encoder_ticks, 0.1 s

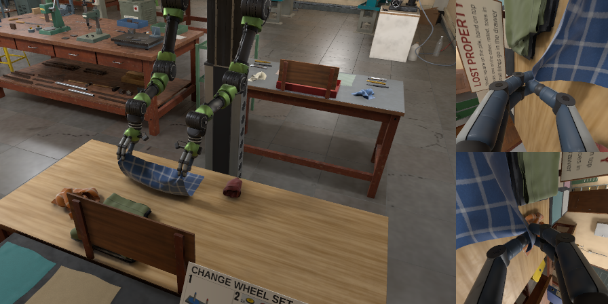R joints -7 24 62 -2 -71 7, 751 -158 955, 82 0 -57, 57 0 82, 0, tips 0 -3 144, 12 3 147, -12 3 147. L joints -8 25 61 -2 -70 8, 751 148 954, 82 0 -57, -57 0 -82, 0, tips 0 -2 143, 12 -4 148, -12 -1 145. Torso joints 788. Base. Camera 1833 748 1832, -80 -29 -53, -36 93 3
1970,2325,2749,2026,1244,2131,0,0,-3,144,12,3,147,-12,3,147,1958,2329,2742,2022,1247,2144,0,0,-2,143,12,-4,148,-12,-1,145,788,0,0,2048

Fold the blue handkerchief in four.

1967,2279,2831,2026,1183,2132,0,0,24,126,12,-21,134,-12,-22,133,1954,2283,2825,2027,1186,2146,0,0,-24,127,12,21,133,-12,19,134,788,0,0,2048
